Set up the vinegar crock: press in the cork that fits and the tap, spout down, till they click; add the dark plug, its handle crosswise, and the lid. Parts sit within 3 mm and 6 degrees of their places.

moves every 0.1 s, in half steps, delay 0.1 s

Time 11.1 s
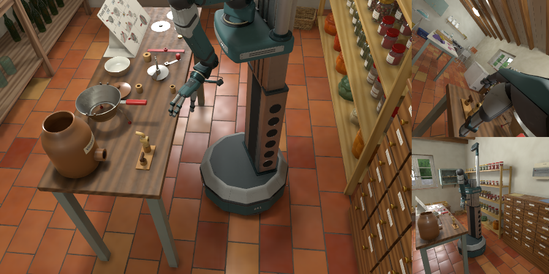C549 R462748505471588461441452435096t515488623i521606624m504606625e471633523

hold
Rm500498500
Ri498500500m500481499
Ri496500500m500456485
Ri495500500m501446462
Rm502460457
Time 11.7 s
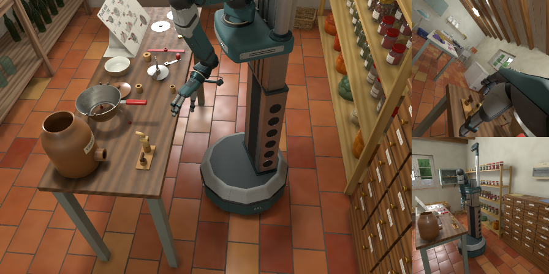C549 R462748505471588461441452435080t515488623i517606624m504560608e471633523

Ri498500500m502483470
Rm501496488
Rm500499494
Rm500500495
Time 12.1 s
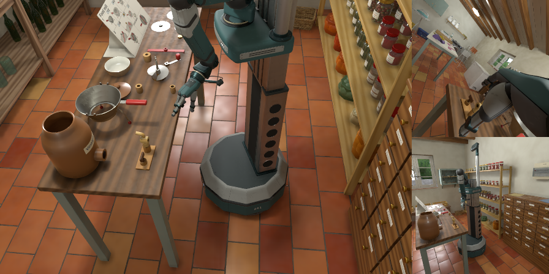C549 R462748505471588461441452435072t515488623i516605624m506544578e471633523

B500500502
B500500506
B500500512
B500500519
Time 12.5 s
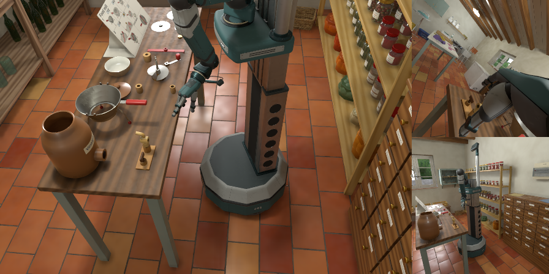C549 R463748504472588461442452434072t515488623i516605624m506544574e472633522

B500500525
B500500530
B500500536
B500500542
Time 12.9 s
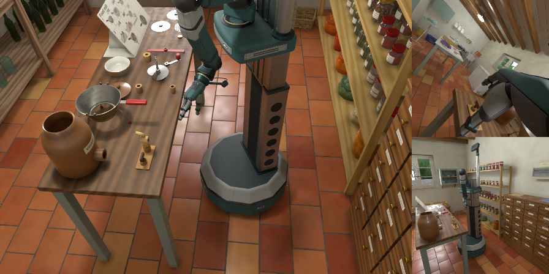C549 R471748498476588459448452429072t515488623i516605624m506544574e478633516

R503500499 B500500547
B500500552
B500500557
B500500561
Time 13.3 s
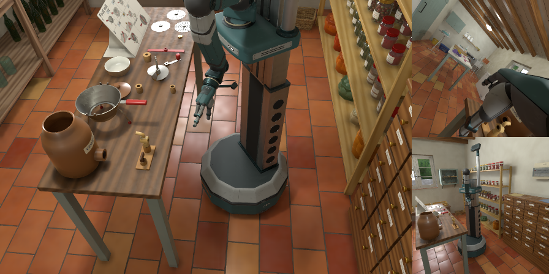C549 R485748489482588455460452422072t515488623i516606624m506544574e490633508

B500500565
B500500570
B500500573
B500500576
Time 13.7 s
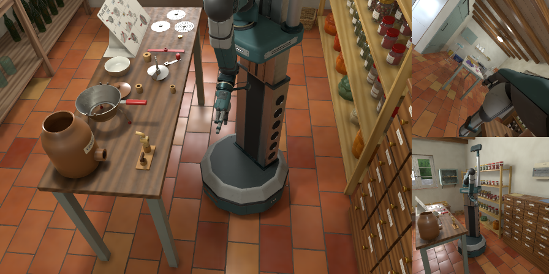C549 R506748480492588453477452415072t515488623i516606624m506544574e507633501

B500500578
B500500581
B500500583
B500500586
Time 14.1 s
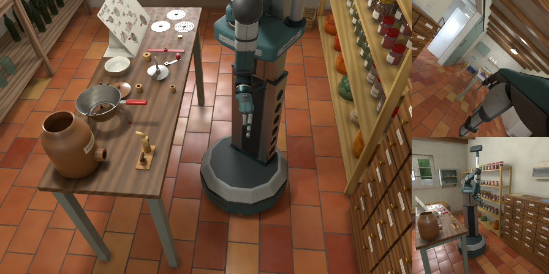C549 R532748476503588452497452412072t515488623i516606624m506544574e528633496

B500500587
B500500587
B500500587
B500500588
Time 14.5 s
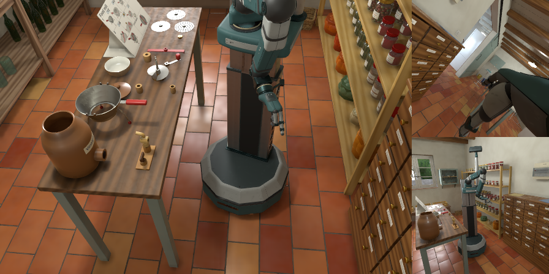C549 R561748479515588455520452414072t515488623i516606624m506544574e551633497

R502500501 B500500587
B500500586
R500500500500500500500 B500500584
B500500582
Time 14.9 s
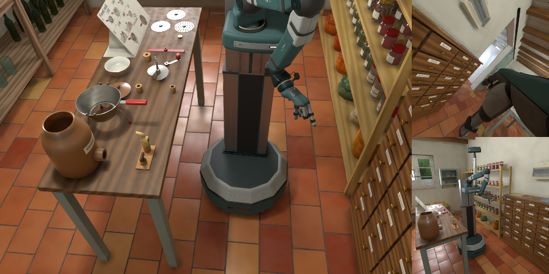C549 R587748489526588460541452422072t515488623i516606624m506544574e574633504

R500498500 B500500581
B500500577
B500500575
B500500571
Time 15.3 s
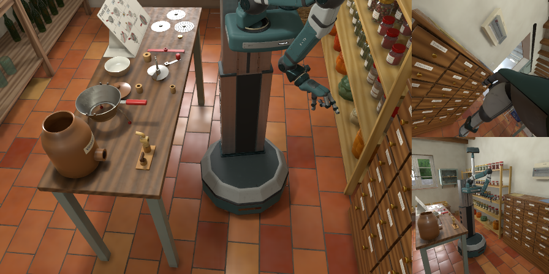C549 R609748504535588467558452434072t515488623i516606624m506544574e592632515

B500500567
B500500563
B500500558
R498500499 B500500553
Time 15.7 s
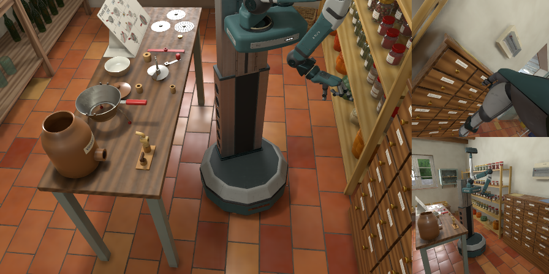C549 R623748519541588474569452446072t515488623i516606624m506544574e604632527

B500500548
B500500543
B500500538
B500500532
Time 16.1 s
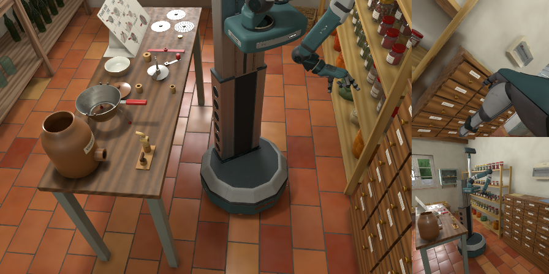C549 R630748529543588479575452455072t515488623i516606624m506544574e610633534

B500500526
B500500521
B500500515
R499500497 B500500508
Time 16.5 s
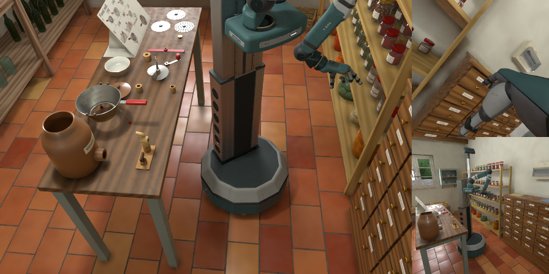C549 R634748537545588483579452461072t515488623i516606624m506544574e615633541

B501500501
B504500494
R500500500 B510500485
B517500475
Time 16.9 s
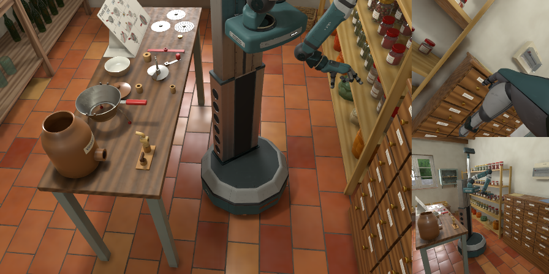C549 R634748534544588482578452460072t515488623i516606624m506544574e615633538

B524499465
R500502496 B529499457
R498500496500500500500 B534498451
R498500499 B540498444
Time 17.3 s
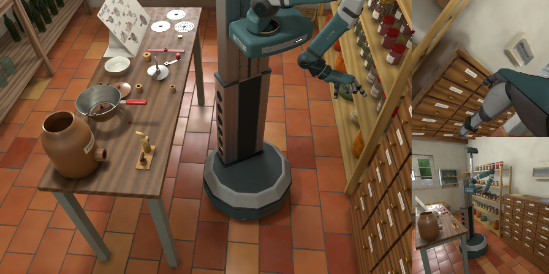C549 R633748515542588478573452452072t515488623i516606624m506544574e614633525

B544497437
B547497432
B551497428
R498498499 B554496425
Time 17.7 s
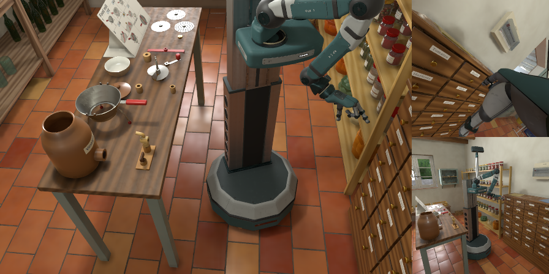C549 R624748475536588469561452437072t515488623i516606624m506544574e607633486

B556496420
B557496419
B558495418
R497500501 B558495417
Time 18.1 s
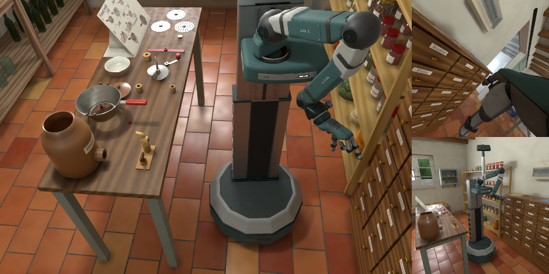C549 R604748435527588461544452424072t515488623i516606624m506544574e589633449

B557495419
B555496422
B553496424
B551496428
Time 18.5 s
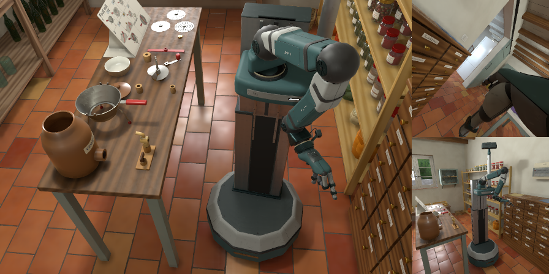C549 R575748401517588455525452416072t515488623i516606624m506544574e565633418

B548496433
B544497439
B539497446
R501498503 B534498453
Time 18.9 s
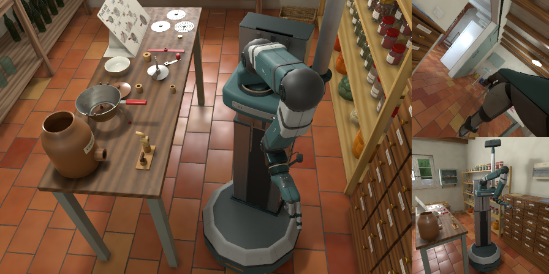C549 R546748379509588453508452412072t515488623i516606624m506544574e540633398

B528498461
B522498469
B516499477
B510499486
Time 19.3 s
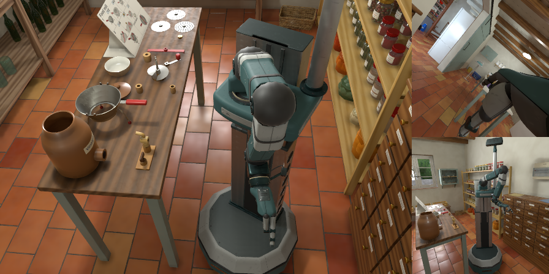C549 R530748370504588452499452412072t515488623i516606624m506544574e525633390

R503500502
hold
hold
hold
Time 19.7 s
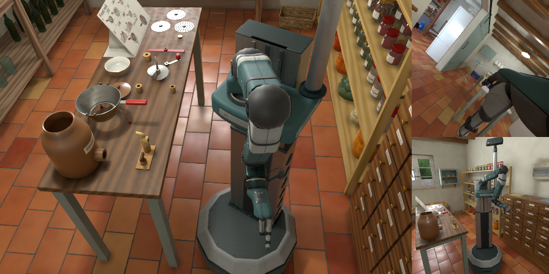C549 R529748370504588452499452412072t515488623i516606624m506544574e525633389

hold
hold
hold
hold
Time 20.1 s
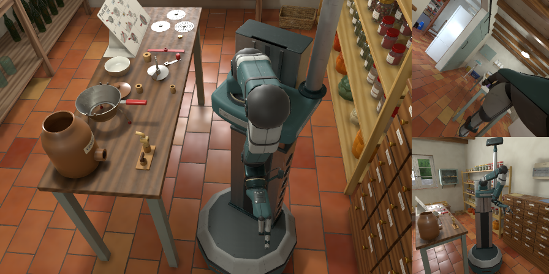C549 R529748370504588452499452412072t515488623i516606624m506544574e524633389

R483498497498506499500t500505501i500496501 B500500500
R465496493498512496500t500511501i500490501
R441494491496520495500t500514501i500487501
R421490488491526495500t500513500i500487500
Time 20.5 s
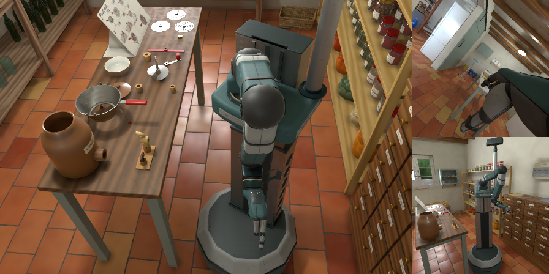C549 R522747368502587450490451414056t515498624i516595625m506544574e519633389

R397488490490532494500t500512500i500487500
R381486493490536494500t500504500i500498500
R374484500489538496500t500512500i500489500m500500499
R371482510489538496500t500505500i500495500m500499500
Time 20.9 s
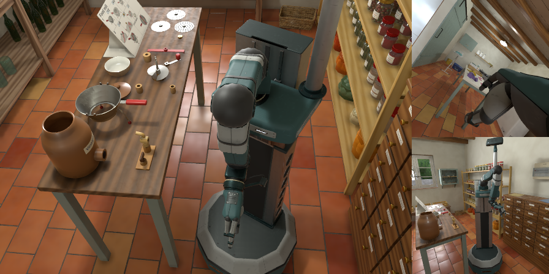C549 R498744366492583444467445423040t515509624i516584625m506544574e501633392

R372482520490538497500t500504500m500500501
R372482529490538497500t501512499i501488499m500500499
R376482541489538496500t500499500i500499500m500501500
R380482550490538494500t499497500i499503500
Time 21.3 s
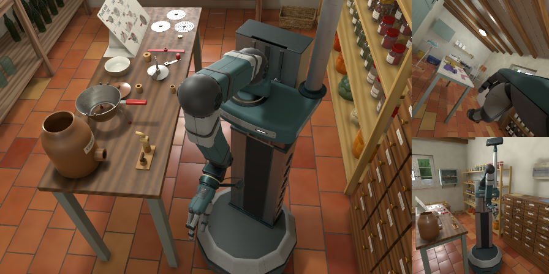C549 R472740371480579442446442439025t516519624i516574625m506544574e483631401

R383482561491538495500t499494500m500500501
R389482570491538495500t500498500
R395484580491538495500
R402486588491538495500
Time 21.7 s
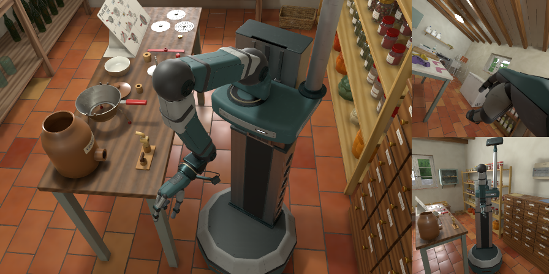C549 R448737385468576444429441461033t515513624i515580625m506544575e468628414

R410486598491538495500
R420486604491538495500
R429488609492538493500
R433490614492538493500
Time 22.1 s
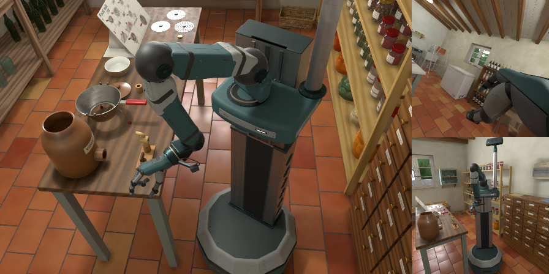C549 R431734406457575450419443485033t515513624i515580625m506544575e458626430

R440492618492538493500
R447494622492538493500
R455494624491538492500
R460496627491540492500
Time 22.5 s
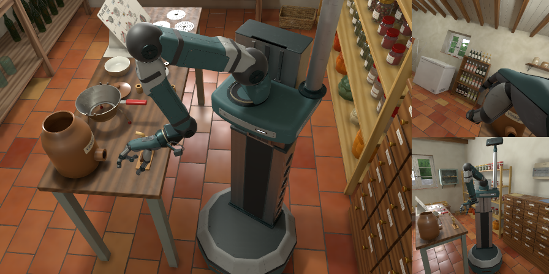C549 R419732431448574458416448512033t515513624i515580625m506544575e452623448

R466498629492538493500
R470500631492538493500
R474502631491538492500
R478502631491538492500
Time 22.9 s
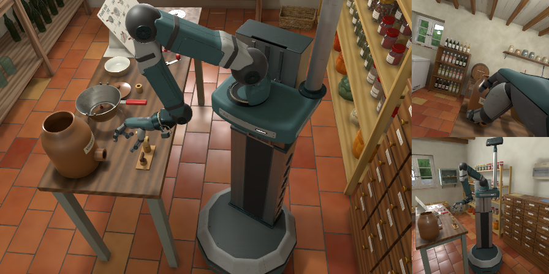C549 R411732458442575468420454539033t515513624i515580625m506544575e450621466

R483504632491538492500
R486506634492536493500
R489508633491536495500
R493510635490536494500
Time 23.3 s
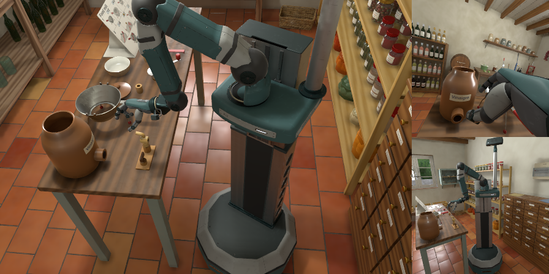C549 R408733482438576478430460559033t515513624i515580625m506544575e452619479

R495512634490534494500
R498512633490534494500
R501516633489534496500
R502518634489532496500
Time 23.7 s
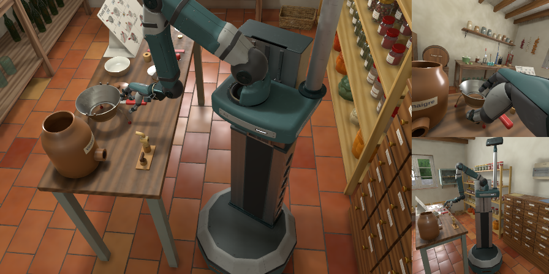C549 R406736513436576488448469580033t515513624i515580625m506544575e458618498

R504520632489532496500
R506522631489530496500
R506526631489530496500
R506532631488528497500
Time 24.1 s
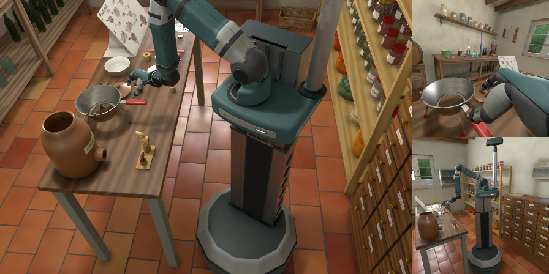C549 R406741540437577495466478591033t515513624i515580625m506544575e463622510

R507536630488528497500
R508542628488526497500
R508548625487524499500
R505556621487524499500
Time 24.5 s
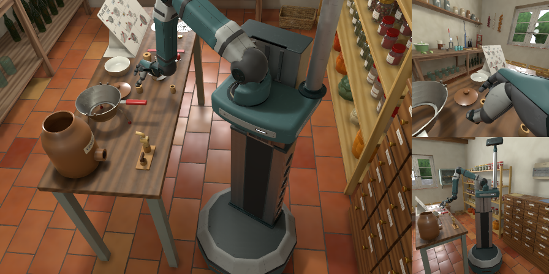C549 R407750566437577499484488598033t515513624i515580625m506544575e467630521

R501568612487522502500
R498576601487518502500
R493580575489514503500
R488576551494510503500
